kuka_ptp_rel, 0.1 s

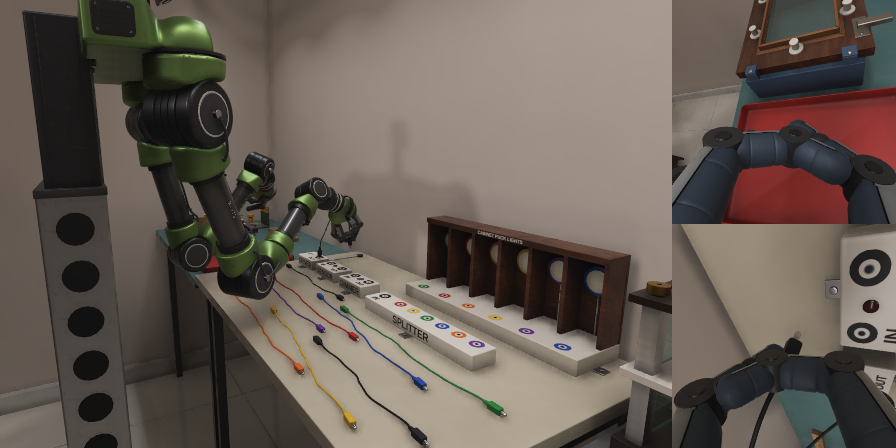R joints -35 18 105 151 61 46, 621 96 105, 44 28 -85, -90 14 -42, 0, tips 0 -8 144, 12 -22 97, -12 12 144. L joints 11 6 136 149 103 -57, 404 459 175, -25 78 -58, 92 0 -39, 0, tips 0 11 145, 12 21 98, -12 -25 146. Torso joints 552. Base. Camera -94 -1077 419, 48 86 -19, 87 -49 0

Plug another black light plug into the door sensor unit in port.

R: PTP_REL {A1 -1.38, A2 -1.79, A3 0.30, A4 -2.03, A5 -1.51, A6 4.10}
